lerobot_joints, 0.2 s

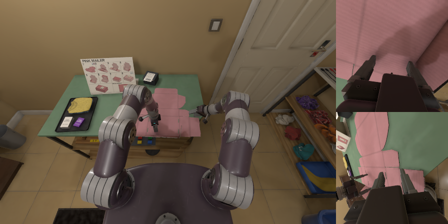R joints 18 66 22 65 72 46 -73, 580 -190 805, 30 62 -73, 1 -76 -65, 45. L joints -12 63 16 79 0 22 -68, 501 96 767, -1 0 -100, -98 -17 1, 88. Torso joints 742. Base. Head 0 54. Camera 38 -1 1609, 57 0 -82, 0 -100 0
{"right_j1.pos": 17.6, "right_j2.pos": 66.4, "right_j3.pos": 21.5, "right_j4.pos": 65.2, "right_j5.pos": 71.6, "right_j6.pos": 46.0, "right_j7.pos": -72.7, "right_grip.pos": 47, "left_j1.pos": -12.1, "left_j2.pos": 62.7, "left_j3.pos": 16.4, "left_j4.pos": 78.5, "left_j5.pos": 0.5, "left_j6.pos": 22.3, "left_j7.pos": -68.3, "left_grip.pos": 94, "t1.pos": 741.8, "forward.pos": 0.0, "left.pos": 0.0, "turn_left.pos": 0.0, "pan.pos": 0.0, "tilt.pos": 54.4}

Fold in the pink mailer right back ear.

{"right_j1.pos": 17.6, "right_j2.pos": 66.5, "right_j3.pos": 21.5, "right_j4.pos": 65.1, "right_j5.pos": 71.6, "right_j6.pos": 46.0, "right_j7.pos": -72.7, "right_grip.pos": 47, "left_j1.pos": -12.2, "left_j2.pos": 63.4, "left_j3.pos": 16.1, "left_j4.pos": 77.6, "left_j5.pos": -0.5, "left_j6.pos": 23.4, "left_j7.pos": -75.8, "left_grip.pos": 94, "t1.pos": 741.8, "forward.pos": -0.1, "left.pos": 0.1, "turn_left.pos": 0.0, "pan.pos": 0.0, "tilt.pos": 54.4}
